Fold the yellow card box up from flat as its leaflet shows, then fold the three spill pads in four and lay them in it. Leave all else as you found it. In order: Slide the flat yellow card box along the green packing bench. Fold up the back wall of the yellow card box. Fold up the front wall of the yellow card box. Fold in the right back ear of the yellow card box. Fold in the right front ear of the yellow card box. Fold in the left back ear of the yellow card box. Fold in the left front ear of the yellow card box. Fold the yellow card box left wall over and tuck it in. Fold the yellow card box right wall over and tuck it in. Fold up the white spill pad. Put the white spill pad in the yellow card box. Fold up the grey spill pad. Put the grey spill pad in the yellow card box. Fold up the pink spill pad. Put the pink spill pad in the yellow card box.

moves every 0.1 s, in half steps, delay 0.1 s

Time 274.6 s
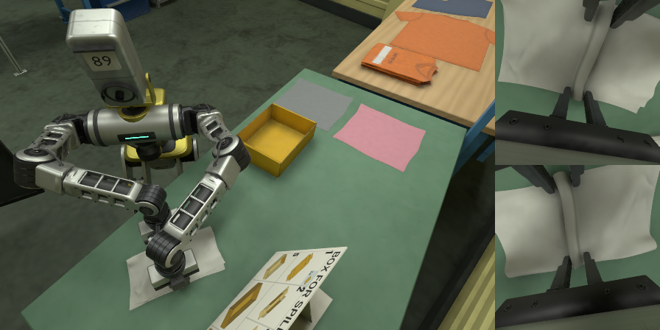C550 R445700340504600492410500456024e373634359 L457700313500600500590500544027e491638376

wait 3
R501506498500500500503
hold
R500506500500500500497
hold
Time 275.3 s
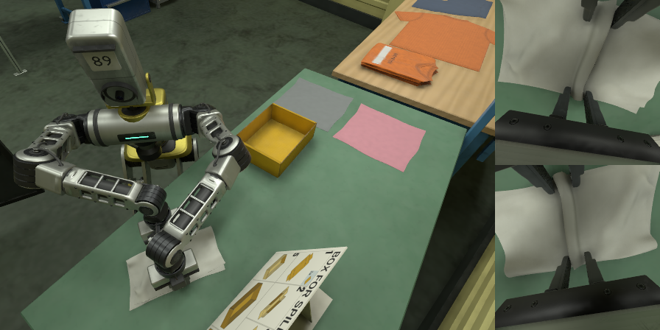C550 R445700340504600492410500456027e373634359 L457700313500600500590500544027e491638376

L502510501
hold
L500508500
hold
R500506500500500500503
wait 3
R500504500501500503503
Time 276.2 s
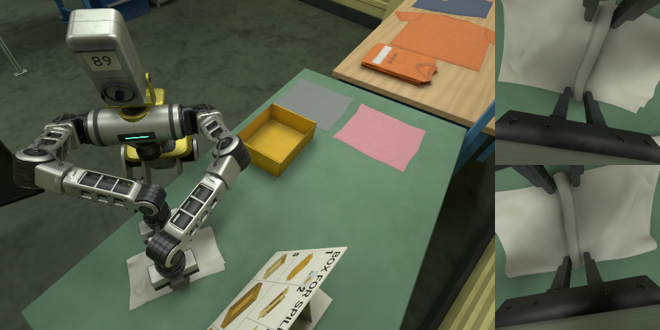C550 R445700340505600492410501456024e373633359 L457700313500600499590500544027e491638376

R500506500501500503503
R501506498500500500497
hold
hold
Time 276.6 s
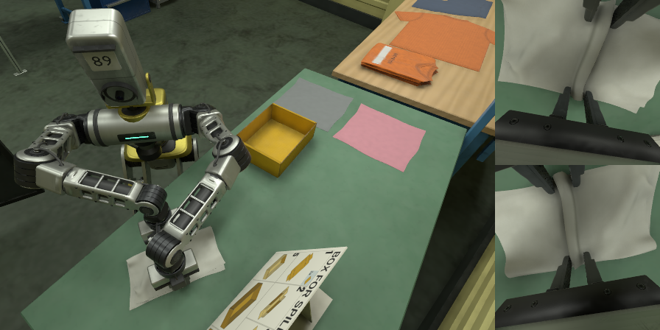C550 R445700340504600492410500456024e373634359 L457700313500600499590500544027e491638376

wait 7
R498508499500500500494 L502510501502500501492
hold
R501506498 L500508500
R501506498 L500508500500500500497
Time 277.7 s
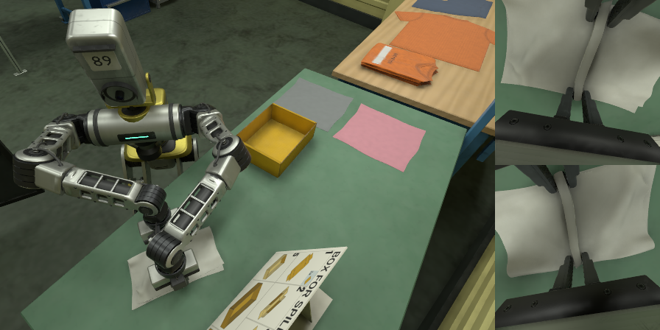C550 R445700340504600492410501456018e373634359 L457700313500600500590500544019e491638376

hold
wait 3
R500508500 L500510500
L500510500501500498503
R500508500500500500492 L500508500501500498494
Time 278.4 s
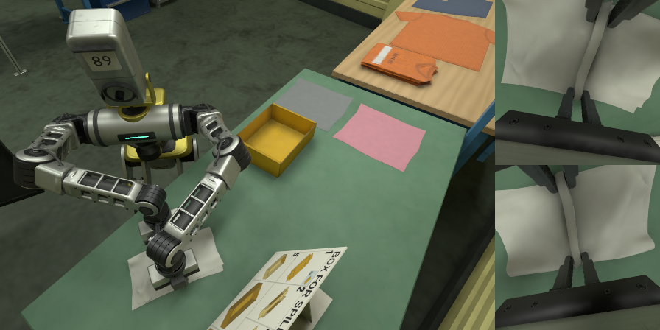C550 R445700340504600492410500456018e373634359 L457700313500600499590500544016e491638376

L500508500502500501500
hold
hold
R500506500500500500494 L502510501500500500494
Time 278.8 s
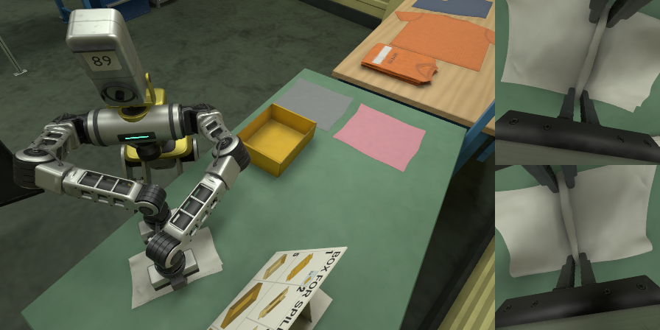C550 R445700340504600492410500456011e373634359 L457700313500600500590500544012e491638376

R500508500500500500494 L502508501500500500494
L503508499500500500495
L503508499501500498495
hold
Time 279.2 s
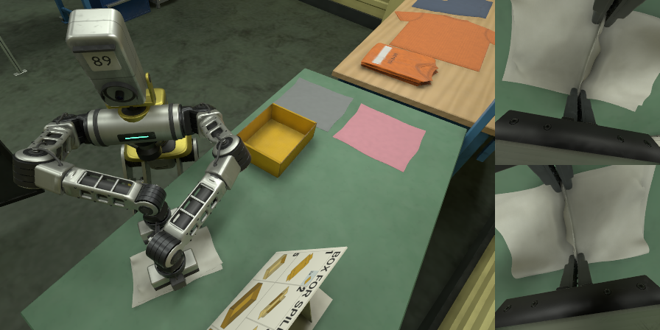C550 R445700340505600492410501456004e373634359 L457700313500600499590501544004e491638376

hold
hold
L503510499500500500490
hold
L503508499
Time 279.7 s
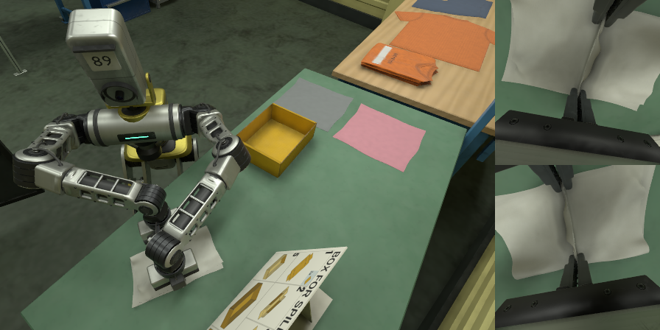C550 R445700340505600492410501456004e373634359 L457700313500600499590500544004e491638376

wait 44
R500500500501498503500 L503500499
R500488500 L504488499502500501500
R500474500501500503500 L504474499
R499460502 L501462498
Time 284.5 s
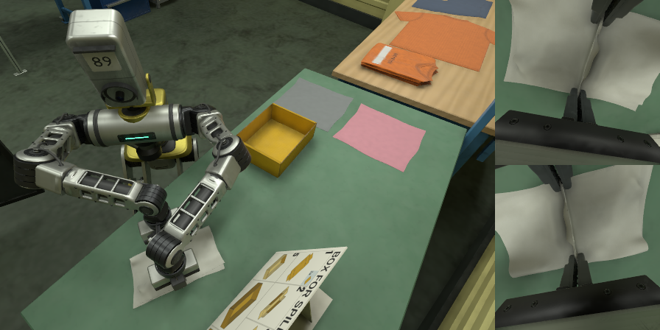C550 R445699340504600492411500455004e373633359 L458698313500600501590500544004e491638376

R499456502 L500458500
R499456502 L499456502
R499458502 L499456502
R499464502 L497464501
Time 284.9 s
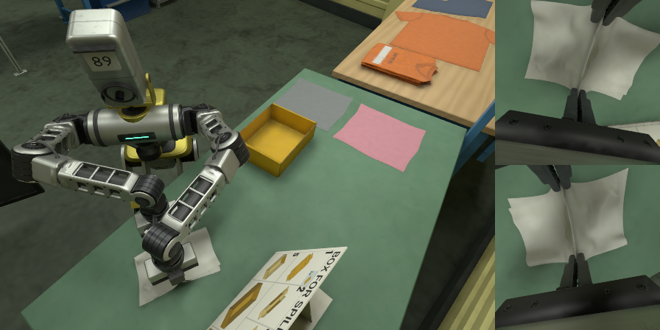C550 R445689340503600492410499456004e373630360 L458689313500600500590500544004e490635377

R499478502 L500478500
hold
hold
hold
R500476500500498500497 L500476500
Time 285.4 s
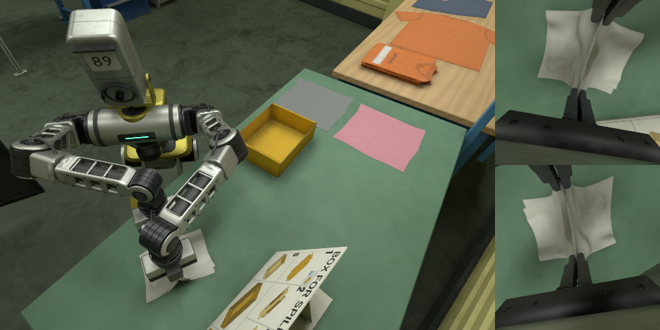C550 R445685340503600493410499456004e373628361 L457685313500600500590500544004e489633378

R501452503 L501448503
R500438506 L500434506
R501440509 L501436509500498500500
R500442511502498501500 L503440516500496500500
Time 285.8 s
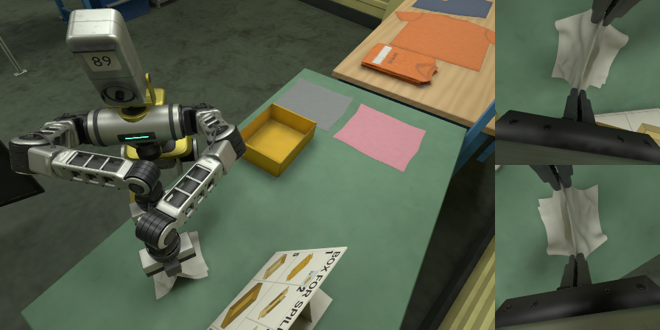C550 R445677341503600492411499455003e374625363 L458676314500600500590500545004e488630379

R500442517502496501500e505474521 L505442523500494500500
R502446524500494500500 L507444528501494498500
R503448529500494500500 L508446532501494498500
R501450532500494500500 L508450539500496500500
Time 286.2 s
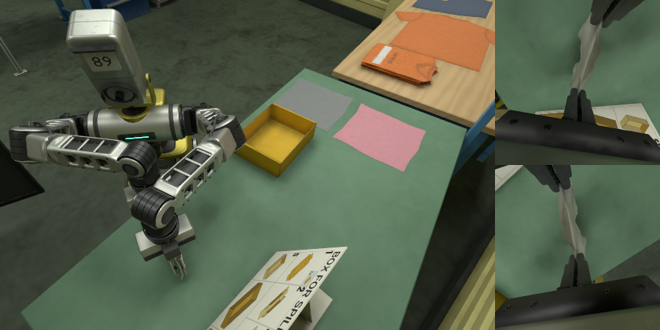C550 R445665344503600493412500452003e375620367 L459664318500600500588500548004e488624382

R501452534500494500500 L509452541500494500500
R501456539502492501500 L509456546500492500500
R500458542502492501500 L509460548500490500500
R501462545502490501500 L510464550502490501500e523474538
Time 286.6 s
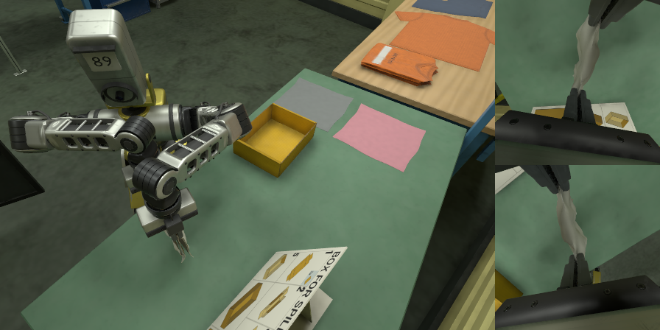C550 R446654352504600494415500448003e375616371 L460653327500600500586500552004e492619388

R502464547500490500500 L511466553502490501500
R503468552500490500500 L510470555500492500500
R502472554501490503500 L512472555500492500500
R502474554502490501500 L512476557502490501500
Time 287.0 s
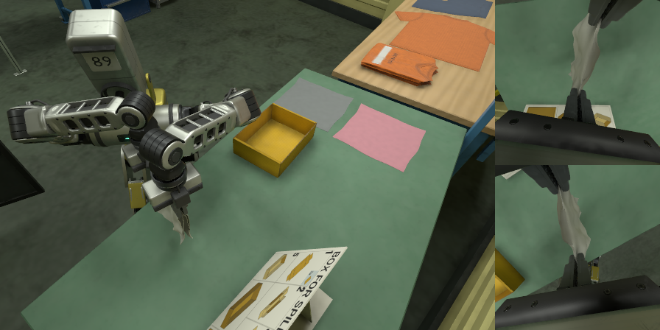C550 R446646362504600494418500442003e375612375 L463646338500600500582500558004e498614397

R501480551502492501500e499482521 L512482555502490501500
R499488532 L507490534
R500496513 L502496511
hold
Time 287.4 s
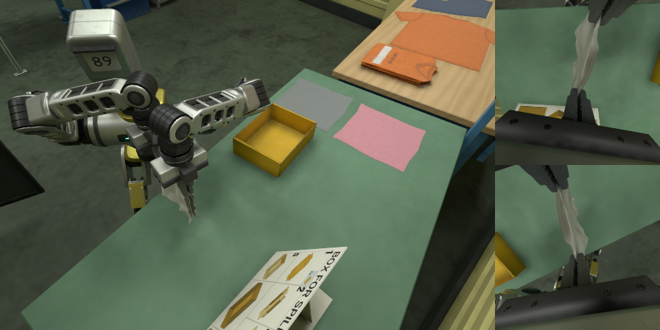C550 R446642372503600495422499438003e376608379 L465642349500600500578500562004e504612404

R500500500500498500500 L500500500
R500500500
hold
L501500498
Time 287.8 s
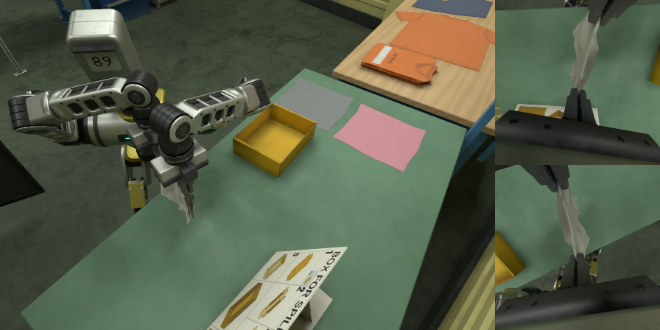C550 R446642372503600495422499437003e376608379 L465642349500600501578500562004e504612404

hold
hold
hold
hold
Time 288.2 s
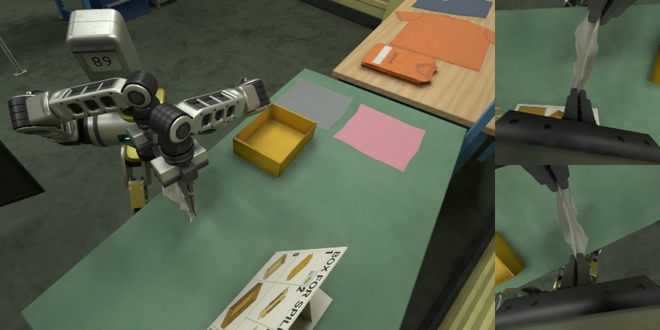C550 R446642372503600495422499437003e376608379 L465642349500600501578500562004e504612404

hold
hold
hold
hold
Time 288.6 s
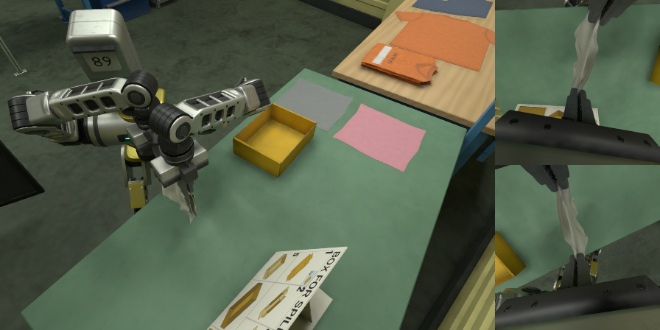C550 R446642372503600495422500437003e376608379 L465642349500600501578500562004e504612404

hold
hold
hold
hold
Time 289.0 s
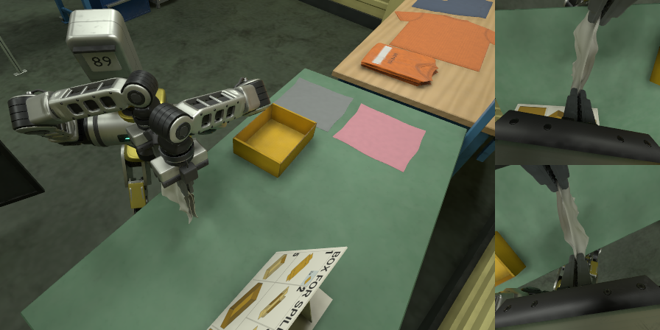C550 R446642372503600495422500437003e376608379 L465642349500600501578500562004e504612404

hold
hold
hold
hold
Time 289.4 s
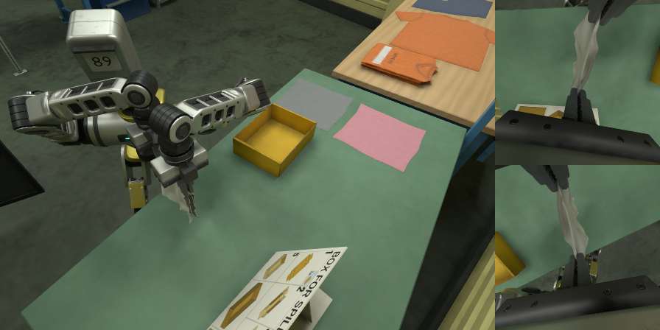C550 R446642372503600495422499437003e376608379 L465642349500600501578500562004e504612404

hold
B498500494
B493500484
B488500472
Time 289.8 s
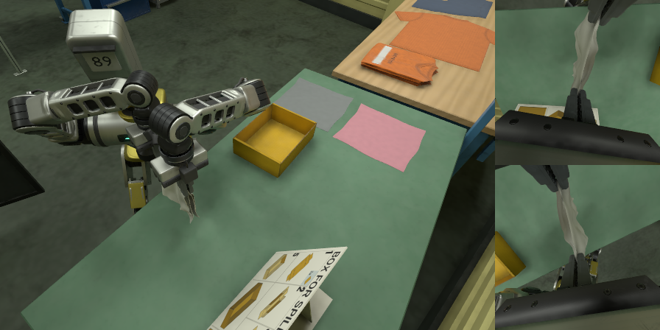C550 R446642372503600495422499438003e375608379 L464642348500600501579500562004e503612404

R497500501 L497500501 B483501461
L498500499 B479501451
B475501442
R497498501 B472501434
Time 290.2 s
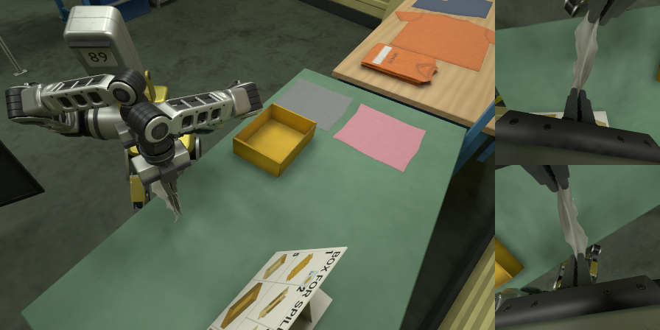C550 R437642375503600495415500447003e367608389 L453642349500600501585500553004e497612400

L498500499 B470502428
B468503424
B467503421
B466503420
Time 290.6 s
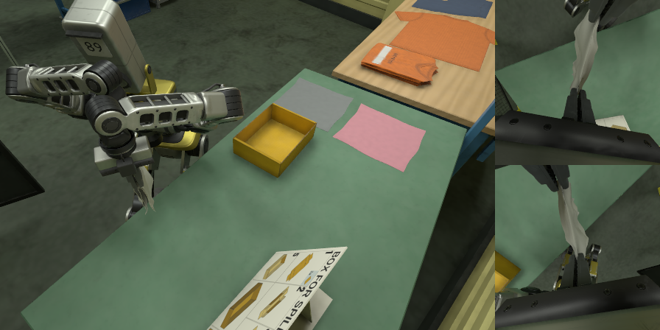C550 R421642383502600494406500465003e356608411 L431642354500600501594500534004e485612394

R500500500500502500500 L500500500498502499500 B467502421
B468502424
B470502429
B473502435
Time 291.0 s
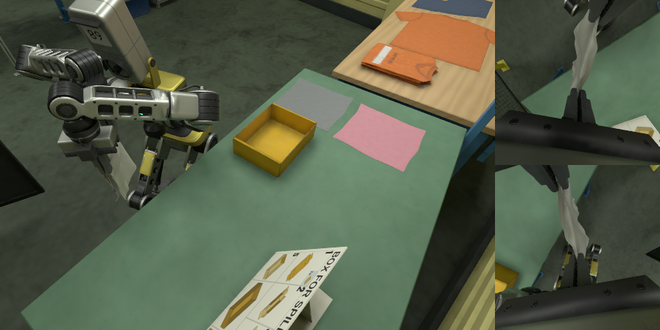C550 R405642395500600494401500489003e349608438 L408642366501600500599499511004e471612392

B476501443
B480501452
L502500501 B484501462
R503500499 L503500499 B489501472
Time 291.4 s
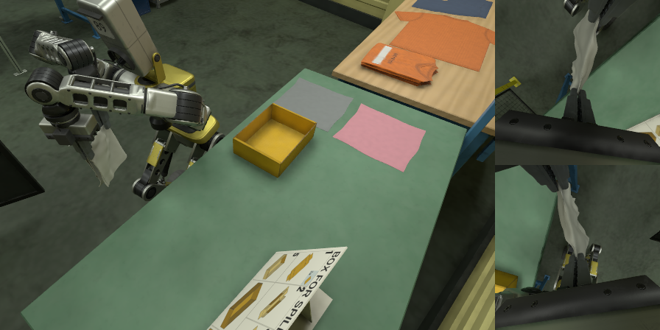C550 R396642407499600494400500506003e348608459 L394642377501600500600499493004e460612392

B493500484
L501500498500498500500 B496500495
B493500500
L503500499 B484500501
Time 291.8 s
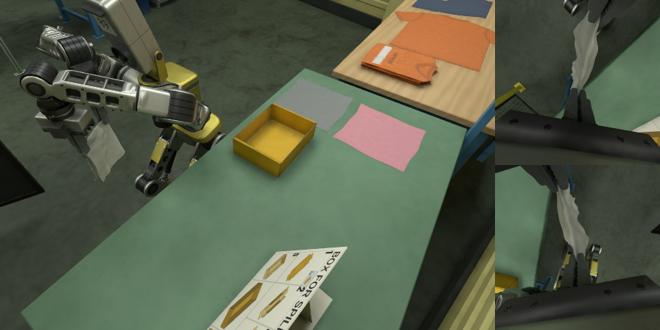C550 R394642411499600494401500512003e349608466 L390642381501600500599499488004e457612393

B473499500
B464499500
B456500500
R502500501 B448501500
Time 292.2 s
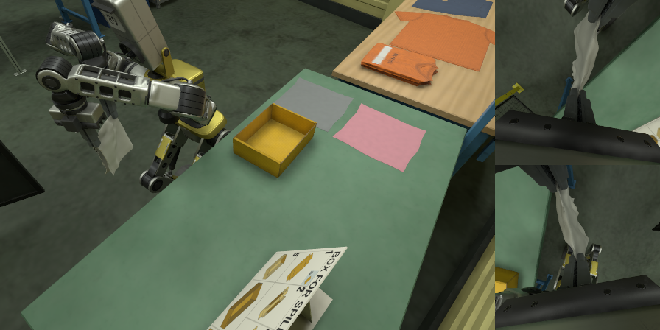C550 R400642419499600494401500512003e355608474 L397642389501600500599499489004e463612401

B441500499
B437500499
R499500502500500500500 L499498502500502500500 B434500500
L500500500 B431500500
